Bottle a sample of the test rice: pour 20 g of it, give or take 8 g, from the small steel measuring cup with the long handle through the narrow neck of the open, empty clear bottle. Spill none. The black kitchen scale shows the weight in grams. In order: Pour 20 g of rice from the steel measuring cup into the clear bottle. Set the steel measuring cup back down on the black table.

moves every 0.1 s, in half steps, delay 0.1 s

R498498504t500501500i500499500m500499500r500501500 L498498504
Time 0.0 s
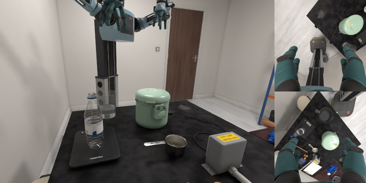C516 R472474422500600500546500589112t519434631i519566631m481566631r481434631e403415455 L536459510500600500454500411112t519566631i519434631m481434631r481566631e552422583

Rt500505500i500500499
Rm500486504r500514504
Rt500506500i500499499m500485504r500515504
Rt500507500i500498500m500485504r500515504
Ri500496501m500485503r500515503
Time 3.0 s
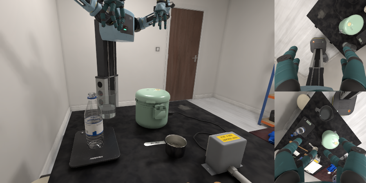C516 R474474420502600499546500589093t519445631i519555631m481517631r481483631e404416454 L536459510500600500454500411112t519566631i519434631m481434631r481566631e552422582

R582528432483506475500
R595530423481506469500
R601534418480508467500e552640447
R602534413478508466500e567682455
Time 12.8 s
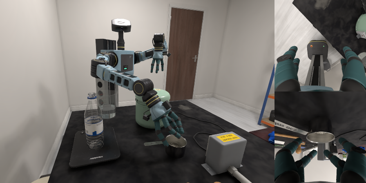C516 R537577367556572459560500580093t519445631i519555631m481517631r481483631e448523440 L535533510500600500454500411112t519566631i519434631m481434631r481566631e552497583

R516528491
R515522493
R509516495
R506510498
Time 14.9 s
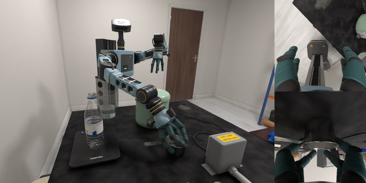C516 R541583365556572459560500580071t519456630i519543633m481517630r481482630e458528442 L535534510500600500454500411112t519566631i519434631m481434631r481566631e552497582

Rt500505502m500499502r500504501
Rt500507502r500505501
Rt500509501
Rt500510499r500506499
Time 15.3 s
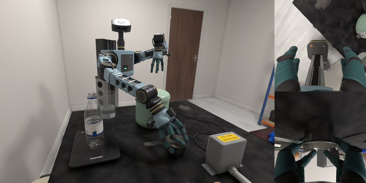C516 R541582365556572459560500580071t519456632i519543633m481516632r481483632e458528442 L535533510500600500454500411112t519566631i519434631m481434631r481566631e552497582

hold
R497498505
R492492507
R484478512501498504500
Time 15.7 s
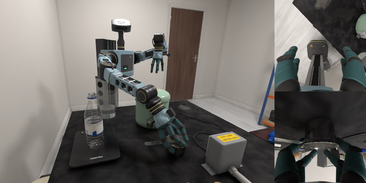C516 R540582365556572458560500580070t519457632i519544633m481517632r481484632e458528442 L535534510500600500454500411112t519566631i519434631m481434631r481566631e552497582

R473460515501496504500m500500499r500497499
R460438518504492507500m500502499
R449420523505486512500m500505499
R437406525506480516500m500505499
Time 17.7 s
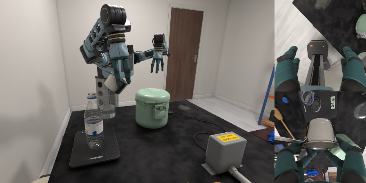C516 R484527382511599500480503598070t519457631i519544633m481517631r481483631e438503440 L535534510500600500454500411112t519566631i519434631m481434631r481566631e552497583

R415480475484446543500e493478504
R419490461483448541500
R423500450479452540500
R428508444477458538500
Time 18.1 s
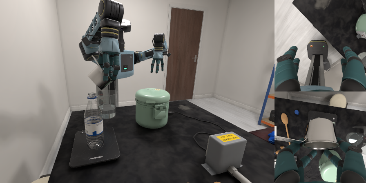C516 R471524378490599492452502588070t519457631i519544633m481517631r481483631e437500441 L535533510500600500454500411112t519566631i519434631m481434631r481566631e552497583

R433512441478466535500
R442512447479476531500
R451510455480482525500
R463508466484490519500
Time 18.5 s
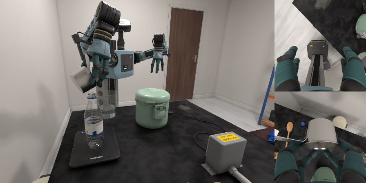C516 R460526369475594478436500577070t519457631i519544633m481517631r481483631e434501441 L535534510500600500454500411112t519566631i519434631m481434631r481566631e552497583

R473504478488494513500
R484502487
hold
hold
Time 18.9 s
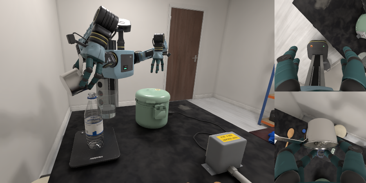C516 R455527363468590470432500573070t519457631i519544633m481517631r481483631e432503440 L535534510500600500454500411112t519566631i519434631m481434631r481566631e552497583

hold
hold
hold
hold
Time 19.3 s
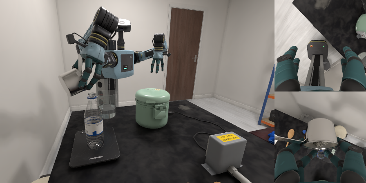C516 R454527363468590470432500573070t519457631i519544633m481517631r481483631e432503440 L535534510500600500454500411112t519566631i519434631m481434631r481566631e552497583

R502492511500498503500
R506490519498498507500
R510494523495498512500
R515504524490500516500
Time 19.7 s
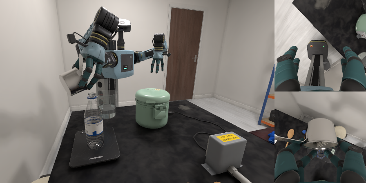C516 R455527364467589470431499573070t519457631i519544633m481517631r481483631e432503441 L535534510500600500454500411112t519566631i519434631m481434631r481566631e552497583

R517514523487500516500
R517518520486500515500
R512516516485500516500
R508510512485500516500
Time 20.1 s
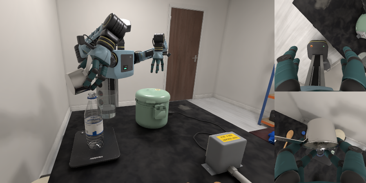C516 R457528367460584464431498573070t519457631i519544633m481517631r481483631e430505440 L535534510500600500454500411112t519566631i519434631m481434631r481566631e552497583

R506506510485500516500
R505500509485500516500
R505498509485500516500
R502498509486500515500
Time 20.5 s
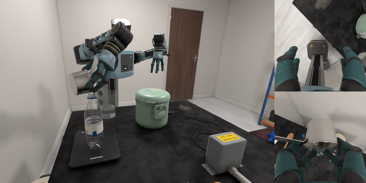C516 R458530368452577457432498573070t519457631i519544633m481517631r481483631e429507440 L535534510500600500454500411112t519566631i519434631m481434631r481566631e552497583

R501498507488500513500
R501500507489500512500
R502500506489500512500
R502498506489500512500
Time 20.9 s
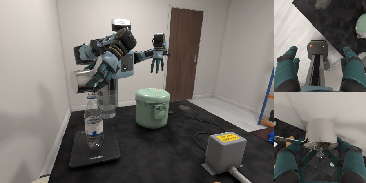C516 R459530368447570452432498573070t519457631i519544633m481517631r481483631e428507440 L535534510500600500454500411112t519566631i519434631m481434631r481566631e552497583

R502498506489500512500
R502498506491500511500
R498498504502500499500
R496496501509500489500
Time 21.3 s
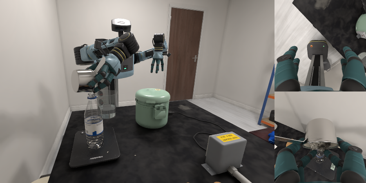C516 R459530369443564449432498573070t519457631i519544633m481517631r481483631e428508440 L535534510500600500454500411112t519566631i519434631m481434631r481566631e552497583

R497496503503500495500
R501498504492500507500
R501496504495500504500
R500496503505500496500
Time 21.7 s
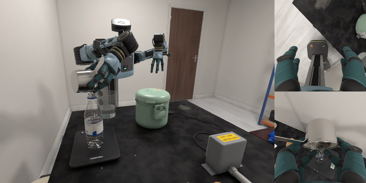C516 R459530369443564449432498573070t519457631i519544633m481517631r481483631e428508440 L535534510500600500454500411112t519566631i519434631m481434631r481566631e552497583

R498496504502500499500
R500498506491500508500
R500498506495500504500
R498498501505500496500
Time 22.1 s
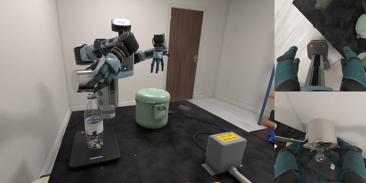C516 R459530369443563448432498573070t519457631i519544633m481517631r481483631e428508440 L535534510500600500454500411112t519566631i519434631m481434631r481566631e552497583

R500498503502500499500
R501498504491500508500
R500498506495500504500
R497496503503500495500
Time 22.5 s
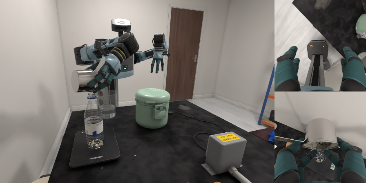C516 R459530369443564449432498573070t519457631i519544633m481517631r481483631e429508440 L535534510500600500454500411112t519566631i519434631m481434631r481566631e552497583

R498496504502500499500
R501498504492500509500
R501498504494500505500
R500496503503500495500
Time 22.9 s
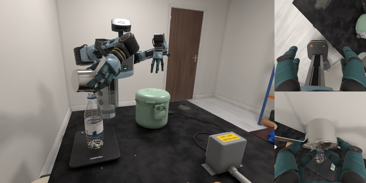C516 R459530369441562448432497573070t519457631i519544633m481517631r481483631e429508440 L535534510500600500454500411112t519566631i519434631m481434631r481566631e552497583

R500496503502500499500
R500498506492500509500
R500498506495500504500
R497498503503500495500e503490500
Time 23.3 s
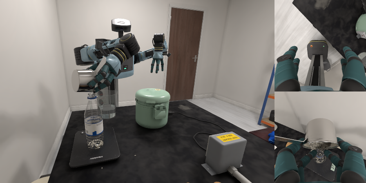C516 R459530369441561447432497573070t519457631i519544633m481517631r481483631e429509440 L535534510500600500454500411112t519566631i519434631m481434631r481566631e552497583

R500498503502500499500
R501496504491500508500
R500496506495500504500
R497496503503500495500
